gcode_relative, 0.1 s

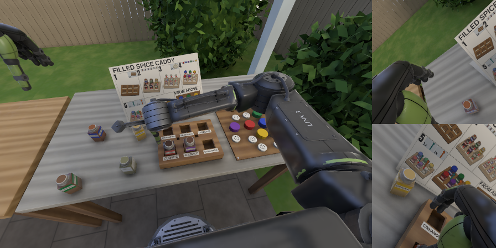R 446 38 119, -1 1 -100, 99 10 -1, 65, tips 14 7 125, 24 86 126, 6 87 126, -10 40 63, -22 40 57. L 506 304 374, 0 0 -100, -100 0 0, 96, tips 15 12 123, 21 -106 124, 4 -106 125, -13 -107 122, -28 -104 102. Base. Head -11 50. Camera 99 -13 572, 63 -12 -77, -19 -98 0

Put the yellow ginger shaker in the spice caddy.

T1 G91 G1 X15.7 Y16.6 Z-1.4 A-0.2 B-0.1 C3.2 S65.2
T1 M100 (little) -0.3 -0.1 1.4
